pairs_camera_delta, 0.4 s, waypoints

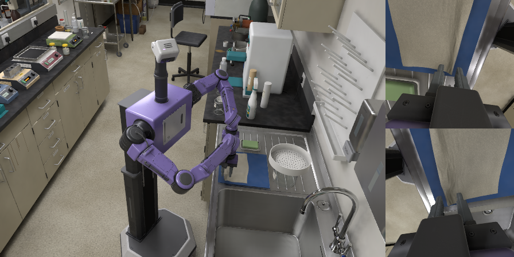R 179 240 1730, -4 81 58, 99 11 -9, 30. L 210 122 1903, -4 81 58, -99 -12 9, 26. Base. Camera 1233, 4 -81 -58

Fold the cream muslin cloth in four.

R: position x=-46 y=-2 z=-91 rotation rx=-0.1 ry=+0.1 rz=-0.1 grip=+15 | L: position x=+16 y=-21 z=-16 rotation rx=+0.9 ry=-21.4 rz=-14.6 grip=+4 | base forward=+0 left=+0 turn_left=+0.0
